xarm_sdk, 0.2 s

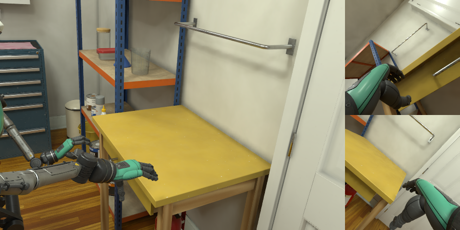R 465 -283 940, 41 8 -91, 90 16 42, 96, tips 15 -10 124, 21 104 125, 4 105 126, -13 105 122, -27 100 105. L 447 262 785, 94 1 -35, -35 -1 -94, 50, tips 15 -15 124, 21 -80 125, 4 -79 125, -12 -80 121, -27 -82 110. Base. Camera 140 -1018 1515, 47 80 -38, 87 -48 7
right.set_servo_cartesian([465.4, -282.5, 940.2, 155.4, -0.2, 100.3])
right.set_gripper_position(850)
right.move_thumb(15.2, -10.3, 123.6)
right.move_index(21.1, 103.9, 124.8)
right.move_middle(3.9, 104.6, 125.5)
right.move_ring(-12.8, 104.9, 121.8)
right.move_little(-26.9, 99.7, 104.7)
left.set_servo_cartesian([447.5, 262.4, 785.1, -110.6, -0.1, -89.5])
left.set_gripper_position(442)
left.move_thumb(15.3, -14.6, 124.3)
left.move_index(21.3, -79.7, 125.5)
left.move_middle(3.9, -79.4, 125.5)
left.move_ring(-12.2, -79.7, 121.4)
left.move_little(-27.1, -82.0, 109.6)
base.move(0.0, 0.0, 0.0)

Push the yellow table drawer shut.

right.set_servo_cartesian([465.6, -282.6, 940.1, 155.4, -0.1, 100.3])
right.move_thumb(15.3, -10.4, 123.8)
right.move_index(21.1, 103.8, 125.2)
right.move_middle(3.8, 104.4, 125.6)
right.move_little(-27.9, 102.9, 102.5)
left.set_servo_cartesian([435.9, 263.9, 789.6, -111.4, 0.1, -89.5])
left.set_gripper_position(546)
left.move_thumb(15.3, -5.6, 124.3)
left.move_index(21.3, -87.7, 125.5)
left.move_middle(3.9, -87.4, 125.5)
left.move_ring(-12.2, -88.7, 121.4)
left.move_little(-27.1, -90.0, 108.6)
